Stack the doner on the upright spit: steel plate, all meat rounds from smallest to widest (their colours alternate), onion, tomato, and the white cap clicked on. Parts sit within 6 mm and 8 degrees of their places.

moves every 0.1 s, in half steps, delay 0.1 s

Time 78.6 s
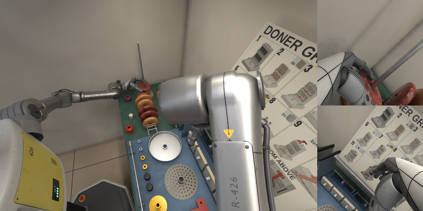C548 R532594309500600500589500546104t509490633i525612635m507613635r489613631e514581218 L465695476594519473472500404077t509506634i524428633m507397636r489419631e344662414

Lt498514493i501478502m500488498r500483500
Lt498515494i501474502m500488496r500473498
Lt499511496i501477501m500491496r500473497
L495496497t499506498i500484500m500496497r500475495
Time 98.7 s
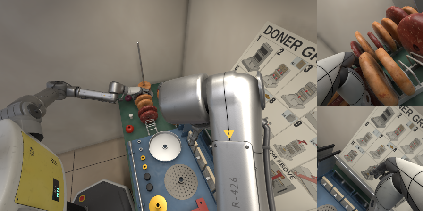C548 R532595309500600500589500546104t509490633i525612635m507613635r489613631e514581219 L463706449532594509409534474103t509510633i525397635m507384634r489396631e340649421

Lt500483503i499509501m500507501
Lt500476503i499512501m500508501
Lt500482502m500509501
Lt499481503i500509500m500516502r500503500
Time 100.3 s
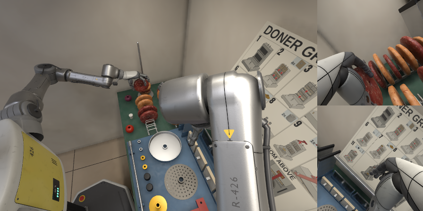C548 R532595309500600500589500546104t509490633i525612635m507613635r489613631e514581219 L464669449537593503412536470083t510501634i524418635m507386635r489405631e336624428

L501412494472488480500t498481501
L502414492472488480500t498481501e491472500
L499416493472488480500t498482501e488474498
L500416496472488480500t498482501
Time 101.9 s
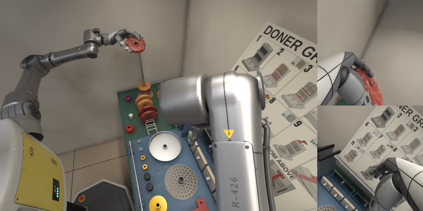C548 R532595309500600500589500546104t509490633i525612635m507613635r489613631e514581218 L465598457585538463453522414084t510502634i524418635m507386635r489405631e329611427

L494488547472488480500t497482501e525556505
L495498550470488479500t497482501e526560503
L497504551472488480500t497482501e531562501
L496510544477490483500t496482501
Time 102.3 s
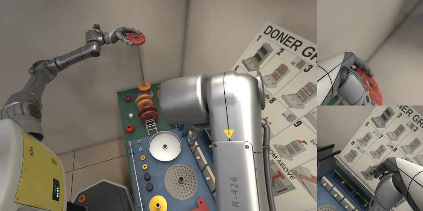C548 R532595309500600500589500546104t509490633i525612635m507613635r489613631e514581218 L465596468592516465463508407084t510502634i524418635m507386635r489405631e332621427

L498510533482492488500t496482501
L498504515489494491500t496482501
Lt496481500m501519501
Lt496481500
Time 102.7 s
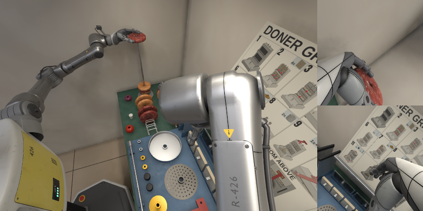C548 R532595309500600500589500546104t509490633i525612635m507613635r489613631e514581218 L465597475595505468468500405084t510502634i524418635m507386635r489405631e337631427

Lt496482500
L499498497t495484501i500499500m500516501
L499500497502500501500t495486501i500498500m500515501
L500506496t495488501i500497500m500514501
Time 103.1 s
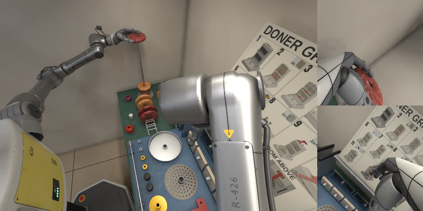C548 R532595309500600500589500546104t509490633i525612635m507613635r489613631e514581218 L465597475595505469469500405084t510502634i524417635m507386635r489405631e337632427

L500514496502500501500t495488501i500497500m500516501
L500524496t495486501i500499500
L499530497t496481501i500502500m500517501
L499538497t496479501i500503500
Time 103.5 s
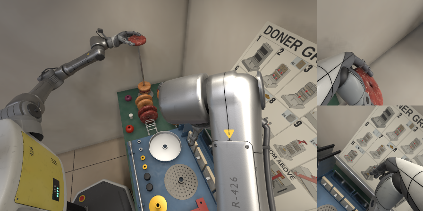C548 R532595309500600500589500546104t509490633i525612635m507613635r489613631e514581218 L465602475595506469469501405087t510504634i524415635m507387635r489405631e337634426

L499560497501500503500t496479501i500504500m500518501r500501500
L498584495502500505500t496479501
L500600496502500505500t496481501i500501500m500517501
L499606497502500505500t495483501i500499500m501516501
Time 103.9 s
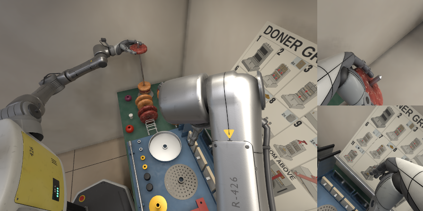C548 R532595309500600500589500546104t509490633i525612635m507613635r489613631e514581218 L465618475595508469469500405084t510503634i524419635m507387635r489405631e336641424

L499606497503500506500t495485501i500498500m501515501
L500606496503500506500t495486501i500497500
L500608496502500505500t495487501
L499608497502500505500t495486501m500516501
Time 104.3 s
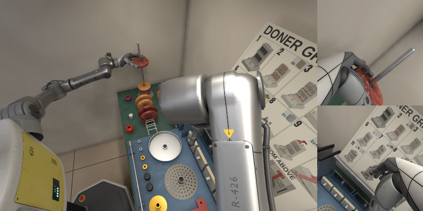C548 R532594309500600500589500546104t509490633i525612635m507613635r489613631e514581218 L465642475594513469468501405085t510503634i524416635m508387635r489406631e336650419

L499608497502500505500t495483501i500501500m500517501
L499606497502500505500t496480501i500502500
L499600497502500508500t496480501i500503500m500518501
L499592497t496480501
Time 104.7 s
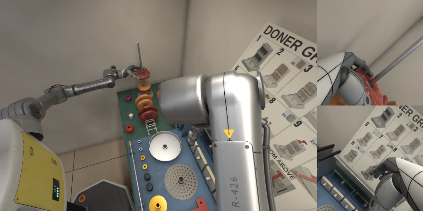C548 R532595309500600500589500546104t509490633i525612635m507613635r489613631e514581218 L465666475593517469468501405085t510503634i524417635m508387635r489406631e337656416

L499574497t496482501i500501500m500517501
L499556497t496487501i500499500m500512501
L499530497t499496501i500499500m500504501
L499512497t500501500m500499500
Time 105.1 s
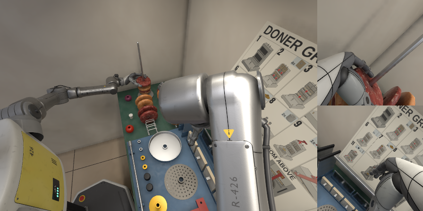C548 R532595309500600500589500546104t509490633i525612635m507613635r489613631e514581218 L465682475593519469468500405084t510503634i524418635m507387635r489406631e339656417

L499506497i500499500r500499500
L499504497m500500499r500498500
L499506497t500501500i500498500m500499499r500498500
L499504497t499503500i500496500m500497498r500496500
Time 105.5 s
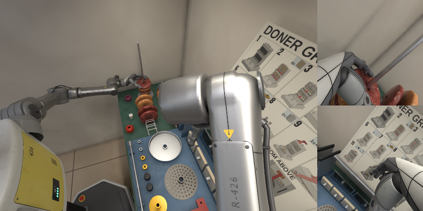C548 R532594309500600500589500546104t509490633i525612635m507613635r489613631e514581218 L466684475593519469468500405087t510504634i524417635m507385634r488405631e340656417

L499502497t499506499i500491500m500493495r500490500
Lt499509497i500485500m500490493r501485499
Lt499510495i501481500m499489493r501477497
Lt499513493i500483500m499489492r501479495
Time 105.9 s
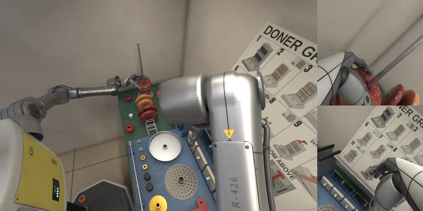C548 R532594309500600500589500546104t509490633i525612635m507613635r489613631e514581218 L466685475593519469468500405104t509511632i524405636m507377628r488393631e341656417

Lt499512495i500479495m499490492r501479491
L495494497t499510496i500480491m500492493r500486491
L477490501t499504498m500496496r500496496
L458482502502500501500t500498500i500493496m500503503r499504501
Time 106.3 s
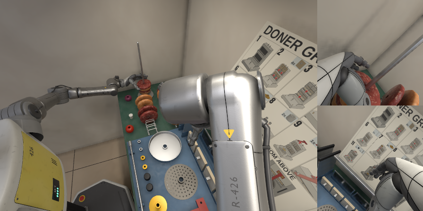C548 R532595309500600500589500546104t509490633i525612635m507613635r489613631e514581218 L465685475593519469468500405104t507525626i524380630m506365619r489369622e340656417

L442466489505502503500i500498499m500508507
L438450472509504505500m500510508
L452456462518508510500t500493503i500504502m500500499
L470468458526512515500t500499500i501500500m500501500r500501500
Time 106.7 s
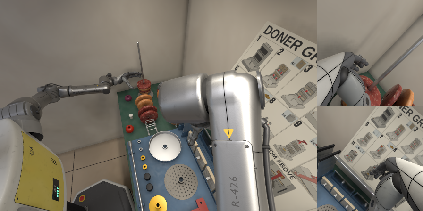C548 R532594309500600500589500546104t509490633i525612635m507613635r489613631e514581218 L452678472592524469467504406104t507522627i525376628m506373626r488374624e328652415

L482476458530514516500t500501500m500502503
L486480460530514516500i500498499m500505505
L487480461530514516500m500504503
L490482460530514516500
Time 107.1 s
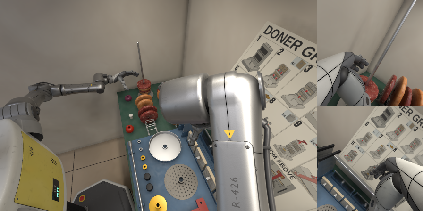C548 R532595309500600500589500546104t509490633i525612635m507613635r489613631e514581218 L448674464585542468457519412104t507522627i525376628m506374628r488375624e320647414

L492482461530514516500
L496484461529514518500
L501486462529514518500
L505486462530514516500
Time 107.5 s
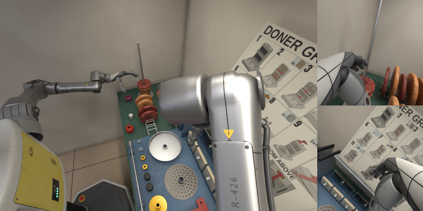C548 R532594309500600500589500546104t509490633i525612635m507613635r489613631e514581219 L446672457575560471445532423104t507522627i525376628m506376628r488375624e316642414

L512488461530514516500e507478513
L519490462529514518500e515478518
L528492463527514517500e523484520
L535494462528514515500e531488522
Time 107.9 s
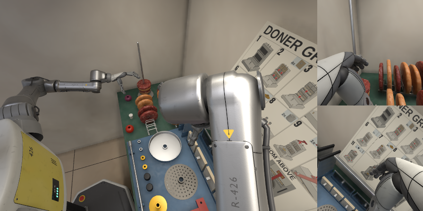C548 R532594309500600500589500546104t509490633i525612635m507613635r489613631e514581219 L449671449563575479433539437104t507522627i525376628m506376628r488375624e316637416

L539498462530512516500
L538502460530512516500
L537506459529514518500
L534510455529514518500
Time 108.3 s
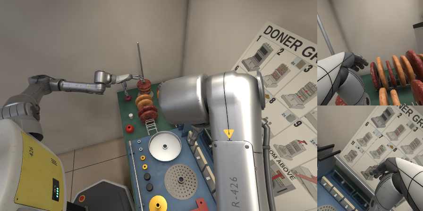C548 R532595309500600500589500546104t509490633i525612635m507613635r489613631e514581219 L457672442552585492423542453104t507522627i525376628m506376628r488375624e323637420

L531516453530512516500
L526520453528512515500
L521520459525512514500
L514516467519510511500
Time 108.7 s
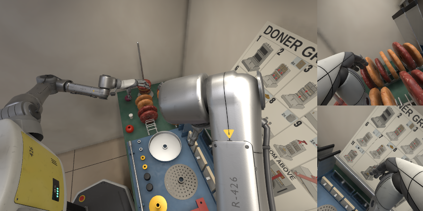C548 R532595309500600500589500546104t509490633i525612635m507613635r489613631e514581219 L463676433540591507414540470104t507522627i525376628m506376628r488375624e332639422

L506508481
hold
L497498496500500500500
hold
hold
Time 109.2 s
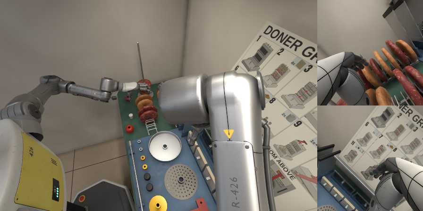C548 R532594309500600500589500546104t509490633i525612635m507613635r489613631e514581219 L464678430537592511411539475104t507522627i525376628m506376628r488375624e335640423

hold
hold
L498498499
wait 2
L501502498
L503524499
L506550501
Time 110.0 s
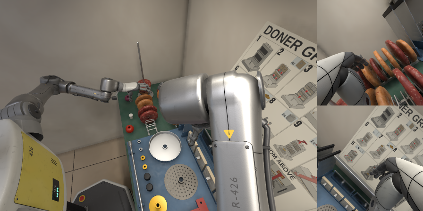C548 R532594309500600500589500546104t509490633i525612635m507613635r489613631e514581219 L465679430537592511411539475104t507522627i525376628m506376628r488375624e335641423

L511570501
L512576502500500500500
L511572501
L509564500
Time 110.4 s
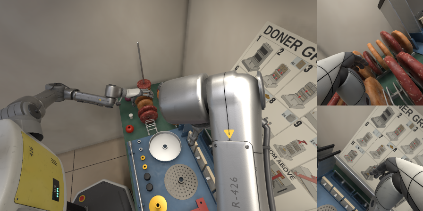C548 R532595309500600500589500546104t509490633i525612635m507613635r489613631e514581219 L467695431537592511411539475104t507522627i525376628m506376628r488375624e338652419

L507550499
L504538500
L501520498500500500500
hold
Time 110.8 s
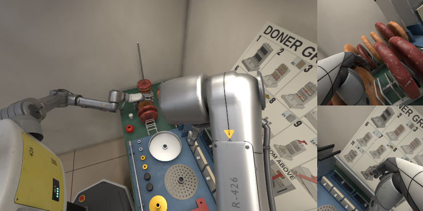C548 R532595309500600500589500546104t509490633i525612635m507613635r489613631e514581219 L469705431537592511411539475104t507522627i525376628m506376628r488375624e340660414

hold
Lt500498500i500504502m500503502r500503502
Lt501494503i500507505m500507505r500507504
Lt501491504i500510506m500510506r500510506
Lt501490505i500511506m500511505r500511506
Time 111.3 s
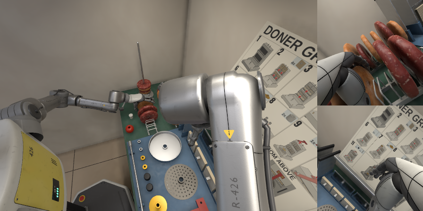C548 R532595309500600500589500546104t509490633i525612635m507613635r489613631e514581218 L469706431537592511411538475104t508519628i525380631m506380631r488379627e340661414

Lt501494503i500512504m500501500r500511504
Lt499506498i500511502m500499499r500511502
Lt499503498i500501500m500504500r500502500
Lt498495501i500501501m500508502
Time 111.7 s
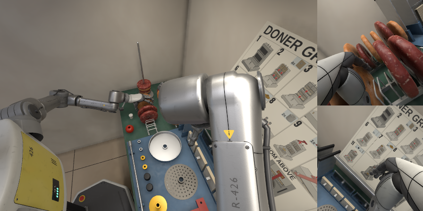C548 R532594309500600500589500546104t509490633i525612635m507613635r489613631e514581219 L469706431537592511411539475104t508517630i525395636m506381633r489393632e340661414

Lt499485503i500504501m500510502
Lt499486504
Lt499483502i500511501m500514502r500502500
Lt499485502i500508501m500516502r500506500
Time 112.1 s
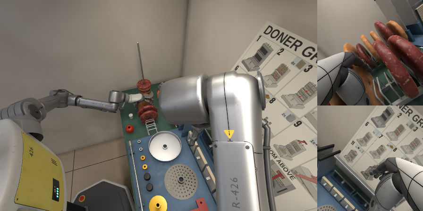C548 R532595309500600500589500546104t509490633i525612635m507613635r489613631e514581219 L469706431537592511411538475104t509511632i525398637m506384634r488390631e340661414

Lt499485502m500517502r500507500
Lt498488501i500503500m500519502
L501498498t498485503i500507498m500524501r500504500
Lt498483503r500506500
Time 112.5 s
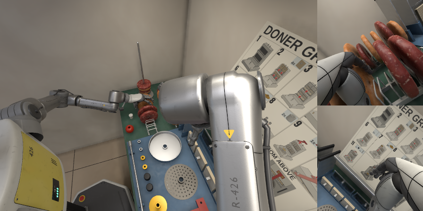C548 R532595309500600500589500546104t509490633i525612635m507613635r489613631e514581219 L469705431537592511411539475096t509508632i525406638m506384634r489397631e340661414

Lt498482504r500506500
L498484499t498480504m500520501e502484513
L498456499t498484503i500497500m500518501
L500424500t498487502i500496500m500518501
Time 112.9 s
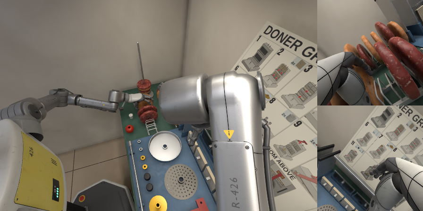C548 R532595309500600500589500546104t509490633i525612635m507613635r489613631e514581219 L469703431537592511411538475094t509509633i524412636m506385634r489403631e340660415

L499400497t498485502i500498500m500521501
L497388496t498482503i500502500
L499388497498500499500t498482503
L499392502491498495500t497483503i500501500m500518501
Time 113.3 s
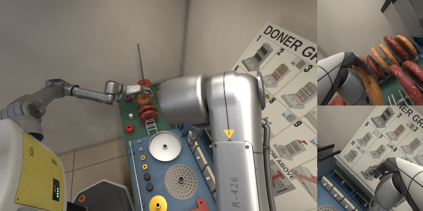C548 R532594309500600500589500546104t509490633i525612635m507613635r489613631e514581219 L469683431537592511411539475095t509509633i524410636m506386634r489403631e339646422

L499398506482494488500t497485503
L499402511475490484500t497486502i500498500
L499408513471490482500t497487502i500497500m501518501e491458509
L499410513471490482500t497484503i500499501m501520501e492462507
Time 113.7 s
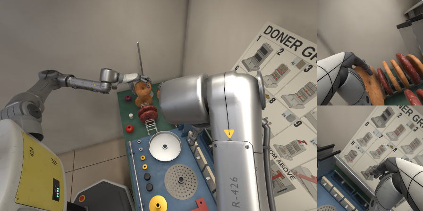C548 R532595309500600500589500546104t509490633i525612635m507613635r489613631e514581219 L469661433545589499417542464095t509509633i525410636m506386635r489403631e337633426

L498410517471488482500t497485503e491468504
L497408519471488482500t497483503e489470503
L497408521472488480500t497481503i500503500m500520501e494470503
L496408523472490480500t497480503e498472504
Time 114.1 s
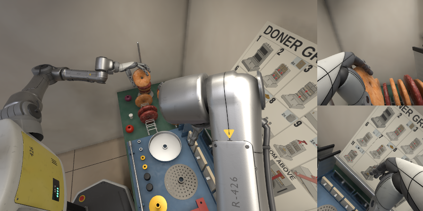C548 R532595309500600500589500546104t509490633i525612635m507613635r489613631e514581219 L470642437557580484426542448096t509510633i524409637m507386635r489403631e334625427

L495406525471490482500t497481503m500521501e496474503
L495406529471488482500t497482503e496474503
L493404533471488482500t497482503
L491406536471488482500t497482503
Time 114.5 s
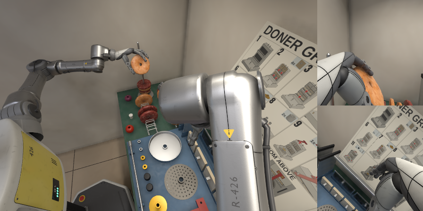C548 R532595309500600500589500546104t509490633i525612635m507613635r489613631e514581218 L470622443569566472437538433094t509509633i524412637m507385635r489403631e332618428

L490408543474488481500t497482503
L491420545474490481500t496482503
L490434547471490482500t496482503
L488448546471488482500t496482503
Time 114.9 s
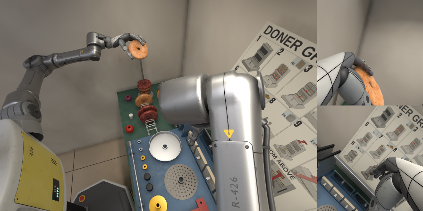C548 R532594309500600500589500546104t509490633i525612635m507613635r489613631e514581218 L469603452580550466447530421094t509509633i524412637m507385635r489403631e332612428

L489460544472488480500t496482503
L489476544472488480500t496483503
L489486544471488482500t496483503
L489496544471488482500t496483503
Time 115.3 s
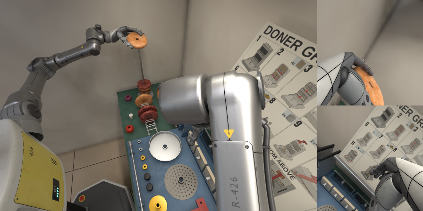C548 R532595309500600500589500546104t509490633i525612635m507613635r489613631e514581218 L467595463588530464458518411094t509509633i524412637m507385635r489403631e333616428

L489504544471488482500t496482503
L490512538473490483500t496482503
L492512530478492486500t496483503
L494508519485494490500t496483503
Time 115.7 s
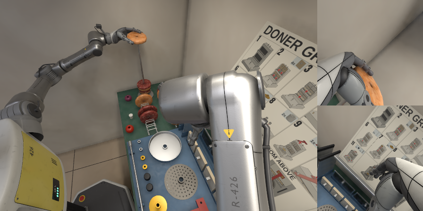C548 R532595309500600500589500546104t509490633i525612635m507613635r489613631e514581218 L465596473594511466466503406094t509509633i524412637m507385635r489403631e337627428

L496502507t496483503
Lt496483503
Lt496483503
Lt495483503
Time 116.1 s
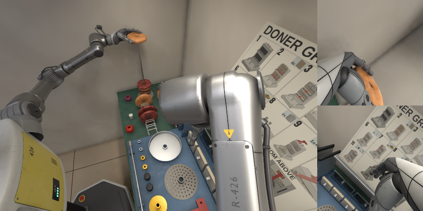C548 R532595309500600500589500546104t509490633i525612635m507613635r489613631e514581218 L465597475595506468468500405095t509509633i524412637m507385635r489403631e338632427

Lt495483503
Lt495483503
L498494495t495482503
Lt495482503
Lt495482503
Lt495484502
Lt495484502
Lt495484502m501524501
L499502497500498500500t495484502
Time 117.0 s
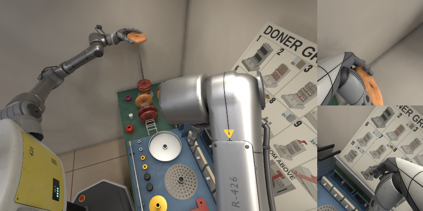C548 R532595309500600500589500546104t509490633i525612635m507613635r489613631e514581218 L465597475595506468468500405093t509508633i524412637m507385635r489403631e338632427

L499510497501498498500t495484502
L499518497t495484502m500521500
L499524497t495484502i500499499
L497528496t495485502m500520500
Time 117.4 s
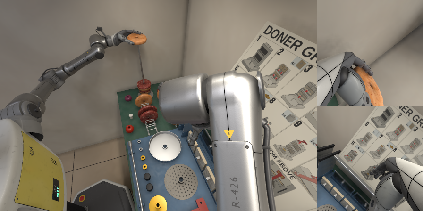C548 R532595309500600500589500546104t509490633i525612635m507613635r489613631e514581218 L465600475595506469469500405094t509509633i524412637m507386635r489403631e339635426

L498532495t495486502i500498500m500519501
L498554495501500503500t495489502i500497500m500518501
L497578496502500505500t496491502i500496500m500517501e495530488
L499592497502500505500t496490502m500518501e494532485
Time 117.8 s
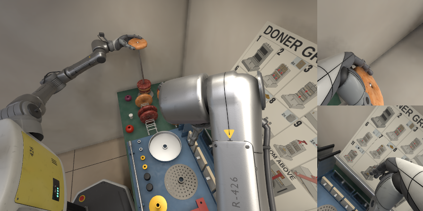C548 R532595309500600500589500546104t509490633i525612635m507613635r489613631e514581218 L465609475595506469469500405095t509509633i525410636m507386635r489403631e338640424

L497600496502500505500t496486502i500501500m499520500
L498602495502500505500t496481503i500504500m499521501
L500604496502500508500t496481503
L500604496502500508500t496483503m500521501
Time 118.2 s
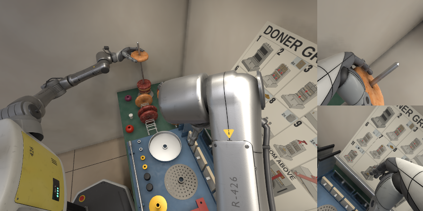C548 R532595309500600500589500546104t509490633i525612635m507613635r489613631e514581218 L465631475594510469469500405095t509509633i525409636m507386635r489403631e337648420

L497602496502500508500t496485503i500500501m501520501
L499602497t495488502i500498500m501519501
L499602497502500505500t496490502i500497500
L499596497502500508500t495485502i499500500m500522501
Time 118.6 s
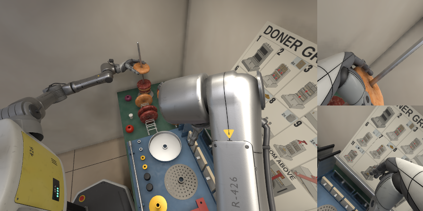C548 R532594309500600500589500546104t509490633i525612635m507613635r489613631e514581218 L465654475594516469468500405095t509509633i525410637m507385635r489403631e337654417

L499586497t495483502i500502500
L499568497501498503500t495482503
L497552496501498503500t496487502i500501500m500517501
L497530496t499496501i500499500m500506501
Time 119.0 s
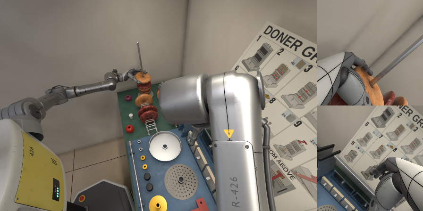C548 R532595309500600500589500546104t509490633i525612635m507613635r489613631e514581218 L465674475593519469469500405094t509509633i524411636m507386635r489403631e338658416

L499514497t500501500i500498500m501500500
L499504497t500501499i500497500m500500499r500499500
L499504497t500501499m500500499r500498500
L499504497t500500499i500498500m500500499
